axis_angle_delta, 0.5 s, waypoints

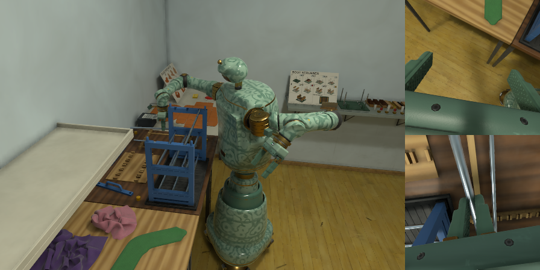R 426 -319 158, -1 1 -100, -40 -91 0, 10. L 243 526 343, 63 0 -78, -18 -97 -15, 110. Base. Camera 819 1394 1004, -32 -83 -46, -94 35 2

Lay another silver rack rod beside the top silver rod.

right position: 0.1 4.9 19.0; rotation: 0.07 0.11 0.99 11.9; gripper: 0.0
left position: 0.0 0.0 0.0
base: 0.0 0.0 0.0
